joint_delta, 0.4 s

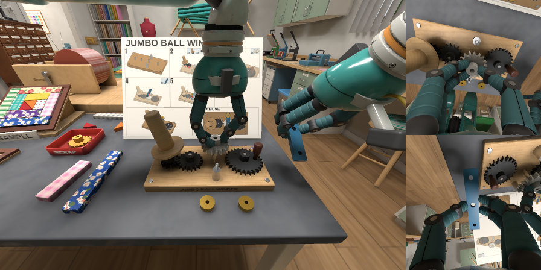R joints 64 67 -62 136 43 -78 -5, 437 -172 117, 56 10 -82, -3 100 9, 17, tips 0 -18 146, 12 16 147, -12 16 146. L joints 87 25 -71 86 -101 90 -4, 448 -27 89, 1 0 -100, 15 -99 0, 12, tips 0 15 145, 12 -15 146, -12 -14 146. Torso joints 477. Base. Head 0 32. Camera 198 0 251, 85 0 -53, 0 -100 0

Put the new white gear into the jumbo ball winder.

R500500500500500500500485t500513496i500488495m500492497 L497498498494501497488488t500488495i500509497m500509497 B500500500
